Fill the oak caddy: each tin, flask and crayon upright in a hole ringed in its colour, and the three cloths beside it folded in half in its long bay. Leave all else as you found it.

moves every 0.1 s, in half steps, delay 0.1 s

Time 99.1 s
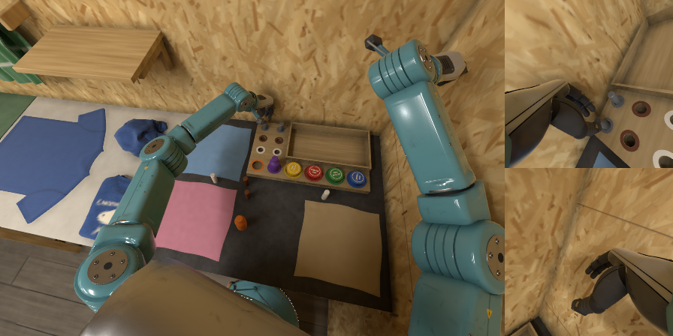C561 R590595355525587542593466516057t515510624i521583626m504583626e573593267 L504672401503600503437504423023t515472625i522434626m504434625e437626330

L475480420497508501500
L473494412497510501500
L472502406497510501500
L472502406496512502500
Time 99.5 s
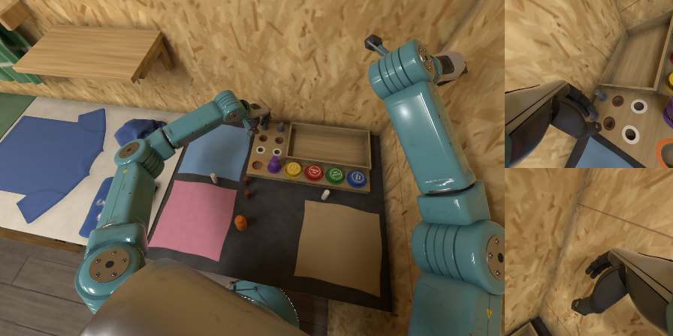C561 R590595355525587542593466516057t515510624i521583626m504583626e573593267 L498669385502600503432504427023t515472625i522434626m504434625e421626328

L472500406496512502500
L472502406496510502500e437486477
L472502406497510501500
L472502409497512501500
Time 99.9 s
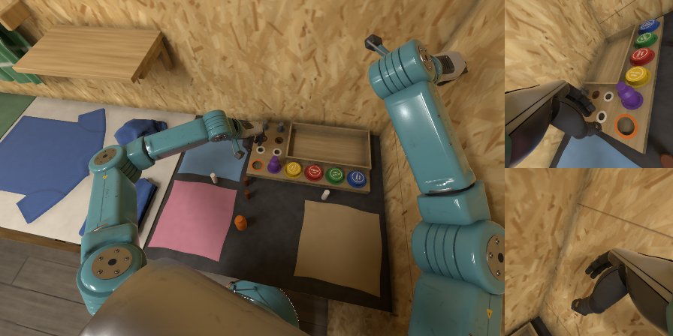C561 R590595355525587542593466516057t515510624i521583626m504583626e573593267 L492669365501600502426502432023t515472625i522434626m504434625e407625323

L473502415496510502500
L476502421496508502500
L481510436497508501500
L486520451497506501500
